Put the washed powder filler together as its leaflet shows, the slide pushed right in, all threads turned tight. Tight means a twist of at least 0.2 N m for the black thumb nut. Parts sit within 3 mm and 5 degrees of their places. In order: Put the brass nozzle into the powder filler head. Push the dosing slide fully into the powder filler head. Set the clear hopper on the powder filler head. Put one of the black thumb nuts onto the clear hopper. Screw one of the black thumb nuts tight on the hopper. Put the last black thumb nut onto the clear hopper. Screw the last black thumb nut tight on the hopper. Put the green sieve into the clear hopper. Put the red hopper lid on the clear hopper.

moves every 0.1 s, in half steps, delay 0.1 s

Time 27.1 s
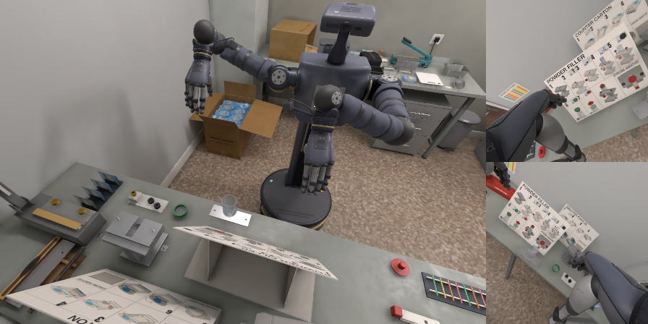C545 R466608428500600500479500402096t515488623i521606624m504606625r487607622l472604602e469590525 L548628359500600500521500598096t515512623i521394624m504394625r487393622l472396602e625614394

hold
R501502502
R504508502500502497500
R507518503501502494500e492522499
R513528505503502493500e485538496
R522538504503504490500e481548491
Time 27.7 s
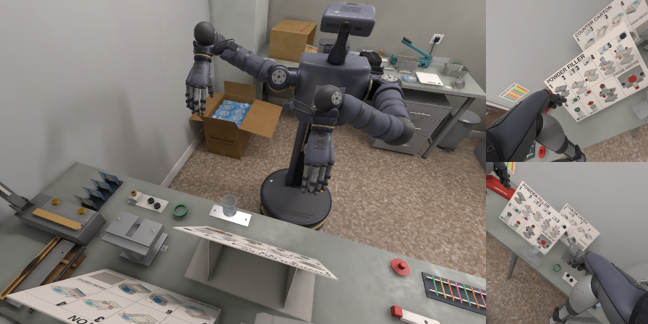C545 R467610428502600500478501402096t515488623i521606624m504606625r487607622l472604602e469592525 L548628359500600500521500598096t515512623i521394624m504394625r487393622l472396602e625615394

R532542500505504489500e477558482
R541544495506502491500e476560470
R551544488504502492500e478560462
R562538483504500495500e477560450
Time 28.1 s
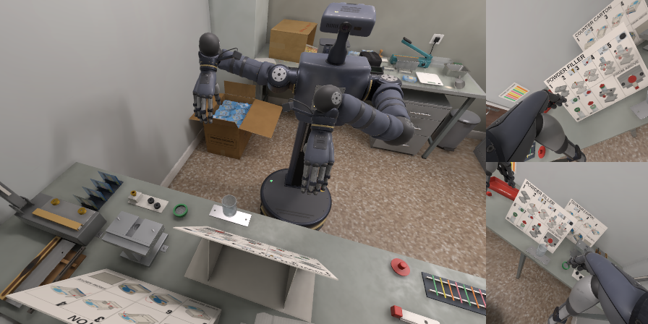C545 R474619428510599503476505403096t515488623i521606624m504606625r487607622l472604602e464605522 L547628359500600500521500598096t515512623i521394624m504394625r487393622l472396602e625614394

R569530480e479552439
R571522479501498502500e484544430
R571514479499496506500e488534428 Le501500502
R568506481497496510500
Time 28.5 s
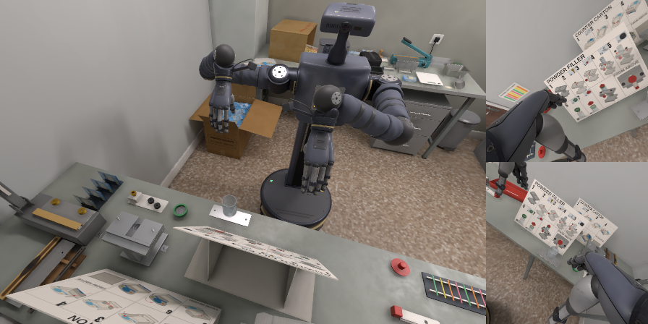C545 R491626423511599505477507403096t515488623i521606624m504606625r487607622l472604602e459618505 L548628359500600500521500598096t515512623i521394624m504394625r487393622l472396602e625614394

R560500484495496511500
R551496488495498511500
R540494491496498508500
R528496495496498505500
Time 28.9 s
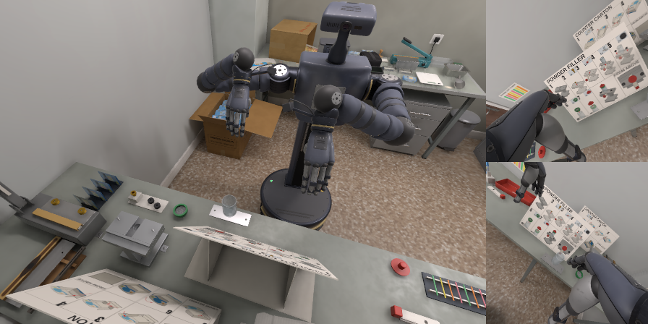C545 R503626420502600501479502402096t515488623i521606624m504606625r487607622l472604602e459623488 L548628359500600500521500598096t515512623i521394624m504394625r487393622l472396602e625614394

R515498497498500504500
R504498499
Re496464535
hold
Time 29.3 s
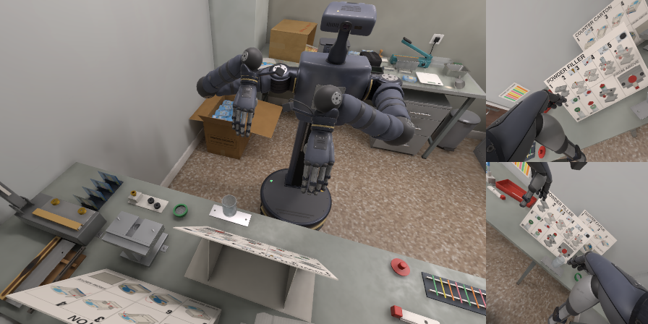C545 R506626419500600500479500402096t515488623i521606624m504606625r487607622l472604602e459624485 L548628359500600500521500598096t515512623i521394624m504394625r487393622l472396602e625614394

hold
hold
Ri499500500m500491500r500498500
Ri497500500m500470494r500475500l501490505
Ri495500500m501448474r501445484l504460505
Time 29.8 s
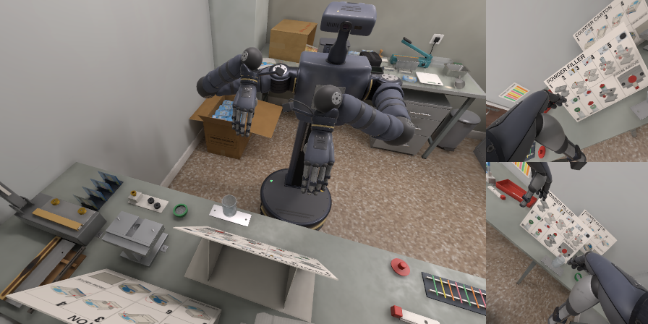C545 R505626419500600500479500402096t515488623i520606624m504600625r487604622l472604602e459624485 L548628359500600500521500598096t515512623i521394624m504394625r487393622l472396602e625614394

Ri495500500m502451454r502442458l507438483
Rm502472459r502465448l506450456
Rm501492477r501490464l503478457
Rl500499478
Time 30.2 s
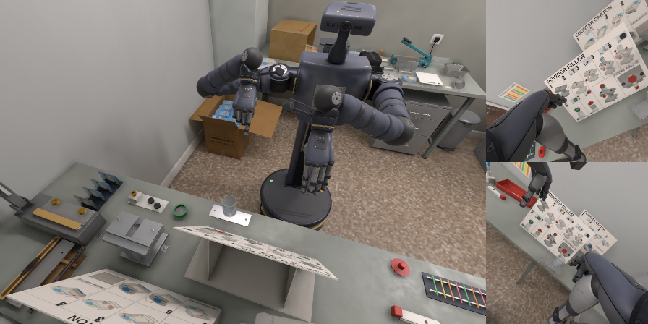C545 R505626419500600500479500402072t515488623i515605624m506544577r490540570l479537568e459624485 L548628359500600500521500598096t515512623i521394624m504394625r487393622l472396602e625614394

Rm500500498l500501494
Rl501500498
Rl501500498
B500500495
Rr500500499l500500498 B500500487
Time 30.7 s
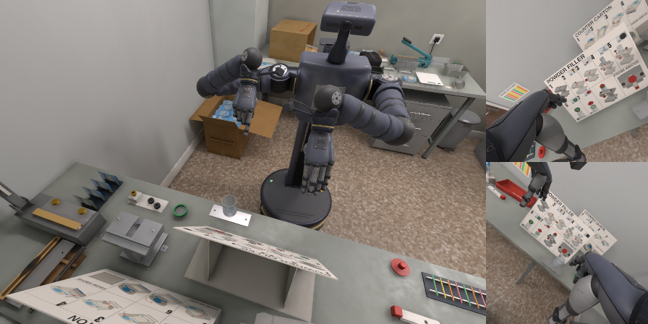C545 R505626419500600500479500402072t515488623i515605624m506544575r490540567l479538562e459624485 L547628359500600500521500598096t515512623i521394624m504394625r487393622l472396602e625614394

B500500477
R498500504l500500499 B500500469
Rl500501499 L497498502 B500500460
B500500453
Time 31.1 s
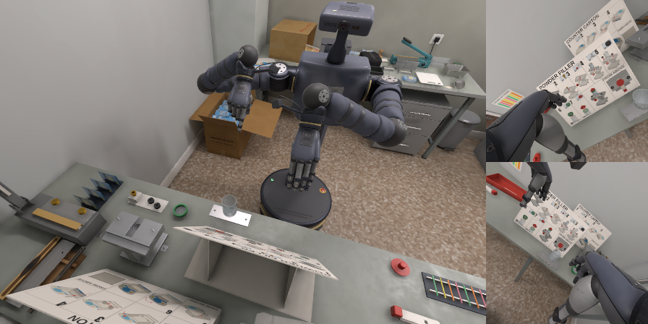C545 R499626427500600500471500404072t515488623i515605624m506544575r490540566l479538560e459623494 L537628363500600500528500596096t515512623i521394624m504394625r487393622l472396602e619614393

B500500446
R498500501 L500500503 B500500440
B500500434
B500500429
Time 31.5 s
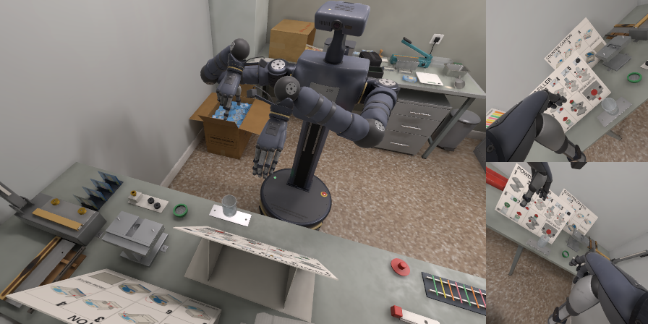C545 R488626446500600500455500411072t515488623i515605624m506544575r490540566l478539559e459623518 L513628377500600500545500589096t515512623i521394624m504394625r487393622l472396602e600614391

L498500501 B500500425
B500500423
B500500421
B500500421
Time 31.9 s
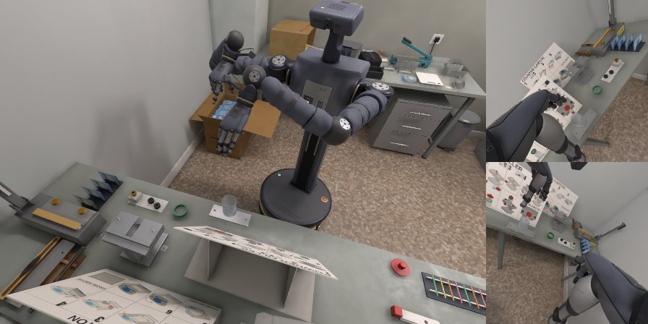C545 R478626473500600500436500424072t515488623i515605624m506544575r490540566l478539559e467623549 L486628400500600500564500577096t515512623i521394624m504394625r487393622l472396602e575614394

B500500421
B500500422
B500500424
B500500428
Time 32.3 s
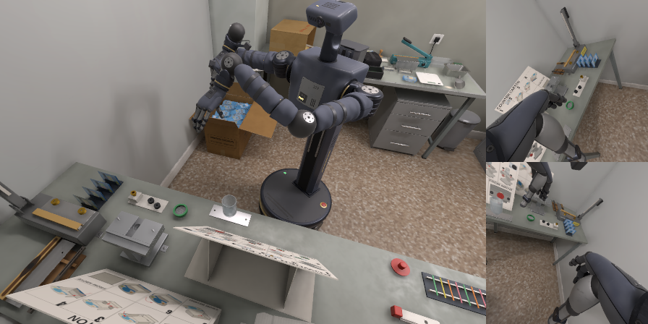C545 R474626504500600500419500441072t515488623i515605624m506544575r490540566l478539559e483623580 L465628431500600500581500559096t515512623i521394624m504394625r487393622l472396602e550614404

B500500433
B500500439
B500500445
B500500451
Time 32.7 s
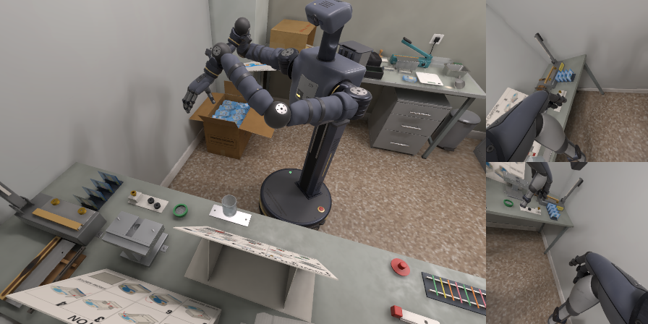C545 R478626529500600500409500459072t515488623i515605624m506544575r490540566l478539559e502623603 L454628460500600500591500541096t515512623i521394624m504394625r487393622l472396602e530614416

B500500459
L502500496 B500500467
R500500497 B500500476
B500500485
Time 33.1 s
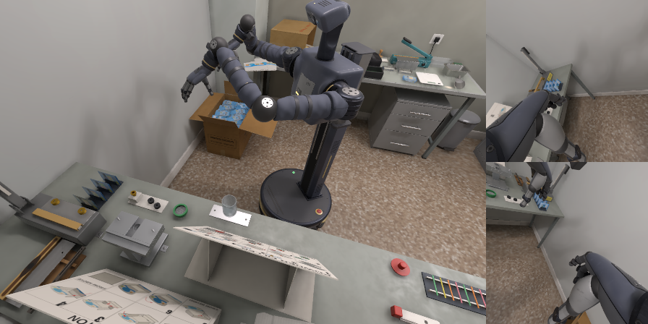C545 R482626544500600500404500471072t515488623i515605624m506544575r490540566l478539559e518623617 L450628478500600500596500529096t515512623i521394624m504394625r487393622l472396602e518614427

R499498496 L500500497
B504500499
R500500497 L500500497 B511500500
B520500500
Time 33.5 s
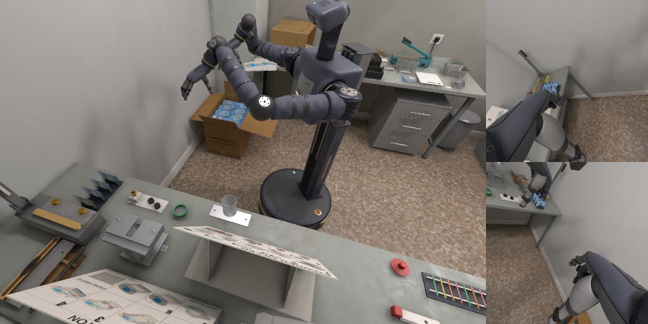C545 R482625545500600500404500472072t515488623i515605624m506544575r490540566l478539559e518623617 L449628479500600500596500528096t515512623i521394624m504394625r487393622l472396602e517614428

B529500500
B537500500
B544500500
B550500500
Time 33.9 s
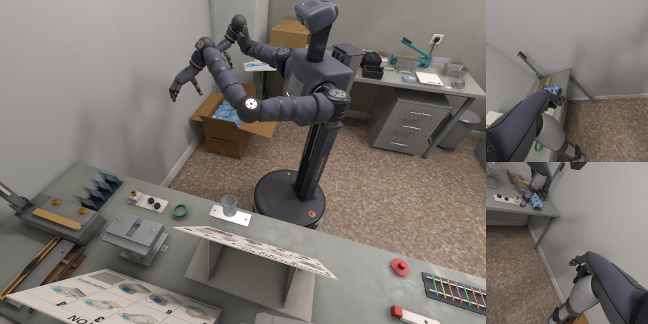C545 R468626541500600500404500472072t515488623i515605624m506544575r490540566l478539559e507624614 L435628475500600500596500528096t515512623i521394624m504394625r487393622l472396602e505614424

B556500500
B561500500
B564500499
B566500499
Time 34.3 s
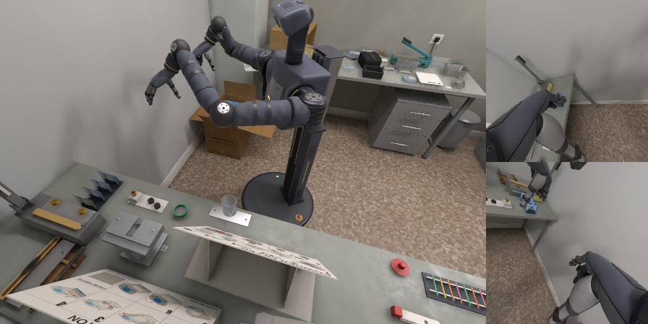C545 R444626534500600500404500472072t515488623i515605624m506544575r490540566l478539559e483623607 L411628468500600500596500528096t515512623i521394624m504394625r487393622l472396602e482614417

B568500499
B568500500
B567500500
B565500500
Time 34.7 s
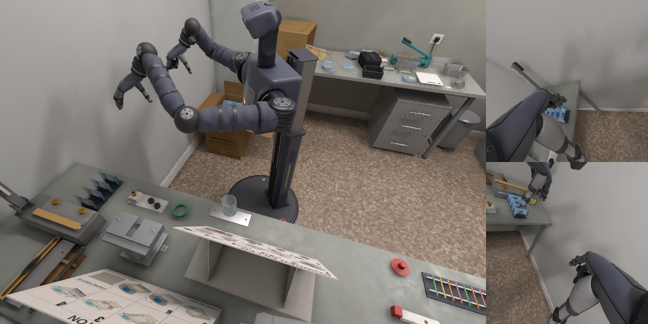C545 R414626525500600500404500472072t515488623i515605624m506544575r490540566l478539559e454624598 L382628460500600500596500528096t515512623i521394624m504394625r487393622l472396602e453614409

B562500499
B557500499
B552500499
B546500500
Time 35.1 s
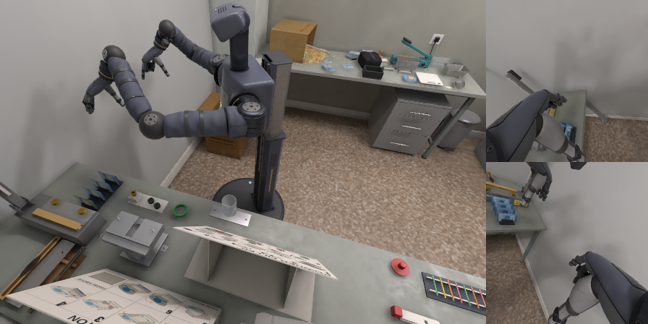C545 R388626518500600500404500472072t515488623i515605624m506544575r490540566l478539559e428624591 L355628453500600500596500528096t515512623i521394624m504394625r487393622l472396602e426614402

B539500500
B531500500
B523500500
B515500500
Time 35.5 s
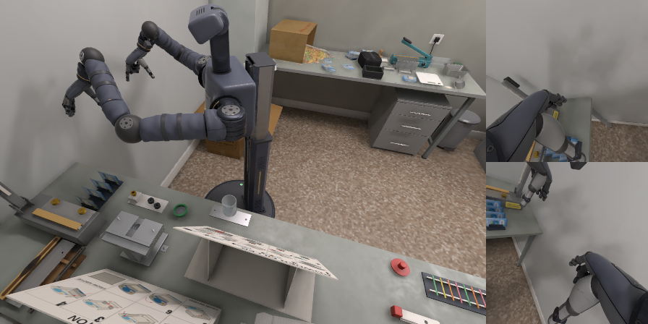C545 R372626513500600500404500472072t515488623i515605624m506544575r490540566l478539559e409624585 L339629448500600500596500528096t515512623i521394624m504394625r487393622l472396602e407614396

hold
B501500505
B499500515
L502498499 B500500527
